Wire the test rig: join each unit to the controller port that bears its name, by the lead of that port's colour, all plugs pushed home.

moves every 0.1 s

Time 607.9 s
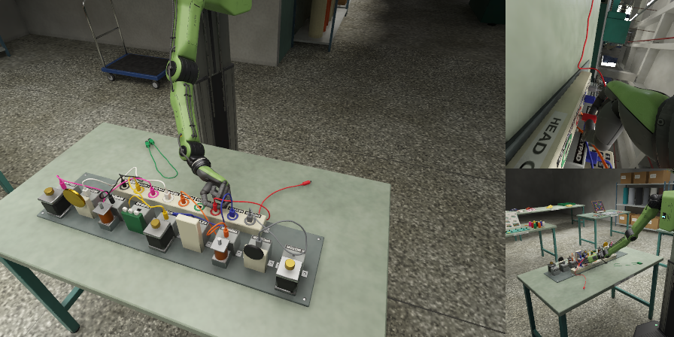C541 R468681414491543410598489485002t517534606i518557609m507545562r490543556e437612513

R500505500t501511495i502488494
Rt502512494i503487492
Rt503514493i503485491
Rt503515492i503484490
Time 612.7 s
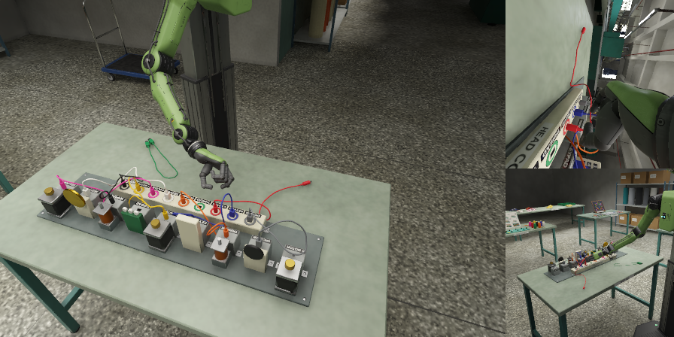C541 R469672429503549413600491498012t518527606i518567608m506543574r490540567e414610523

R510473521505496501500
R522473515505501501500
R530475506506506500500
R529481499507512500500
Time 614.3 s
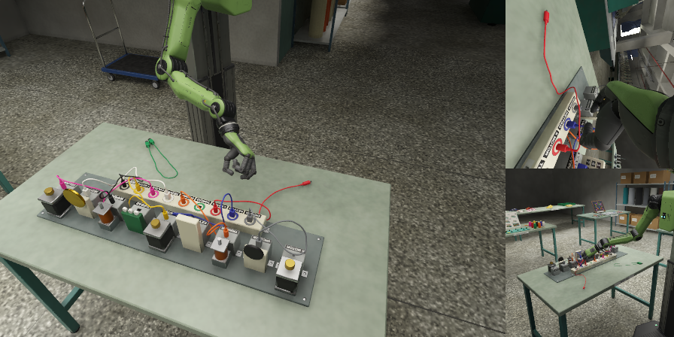C541 R485662429470573438590500456013t518527606i518567608m506543574r490540567e426614519

B530500500
B541500499
B551500499
B558500499
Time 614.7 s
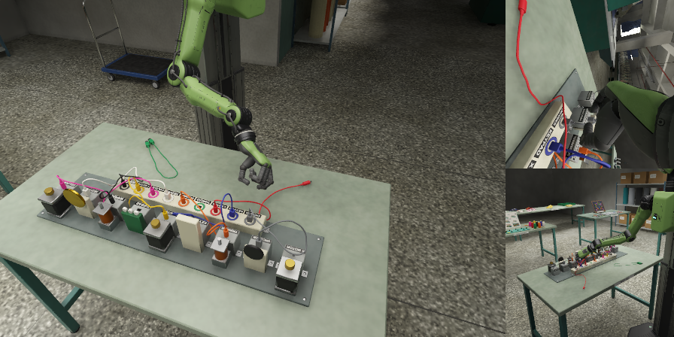C541 R500663417470573438590500456013t518527606i518567608m506543574r490540567e439614509

B562500499
B564500499
B564500499
B561500499
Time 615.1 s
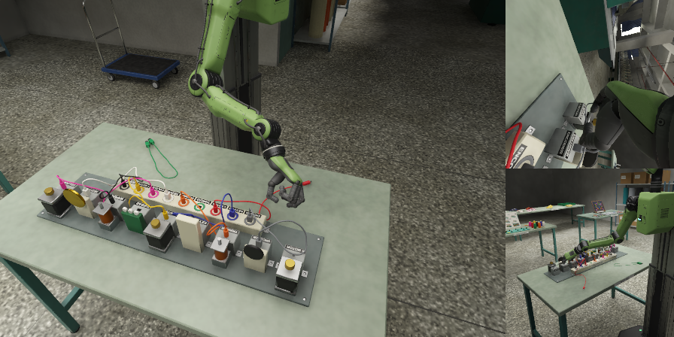C541 R520663398469573439590501456013t518527606i518567608m506543574r490540567e460614491

B555500500
B548500500
B539500500
B528500500
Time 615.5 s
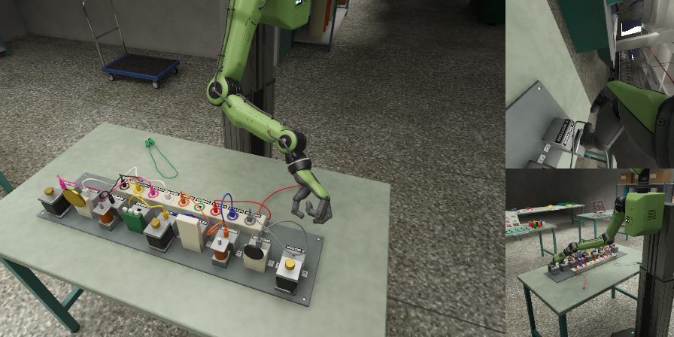C541 R534663386469573439590501456013t518527606i518567608m506543574r490540567e476614477

B515500500
hold
hold
hold
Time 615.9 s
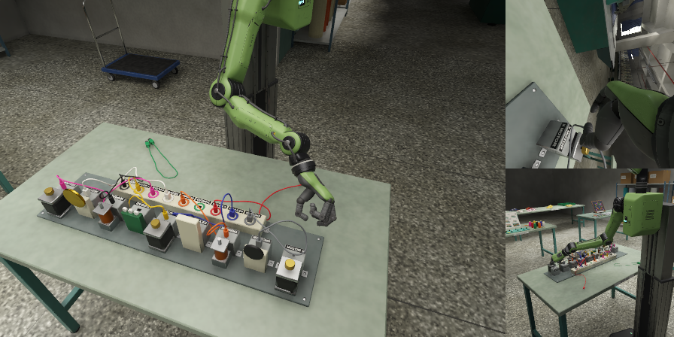C541 R536663384469573439590500456013t518527606i518567608m506543574r490540567e479614474

hold
hold
hold
hold
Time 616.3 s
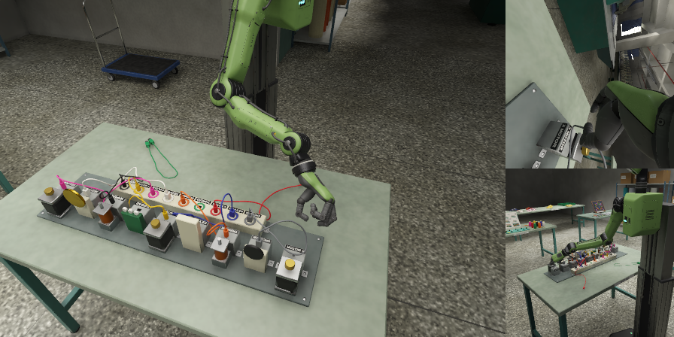C541 R537663384469573439590501456013t518527606i518567608m506543574r490540567e479614474

hold
R496507491499501500500
R492515482
R492517481
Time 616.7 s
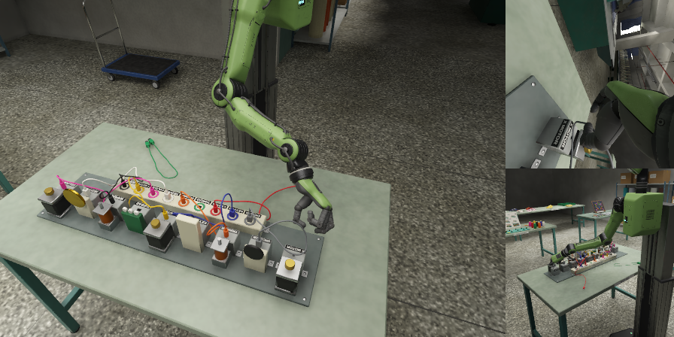C541 R535666381469572438589500455013t518527606i518567608m506543574r490540567e481614473

R494514486499500500500
R495511490
R495510492499500501500
R496508493
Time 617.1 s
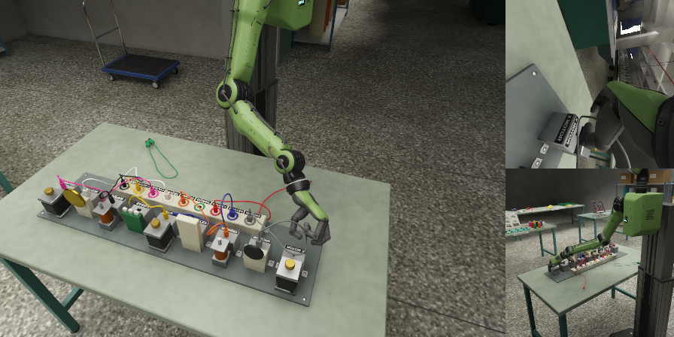C541 R532672375468571437589500455013t518527606i518567608m506543574r490540567e484613471

R498505495
hold
hold
R500500500
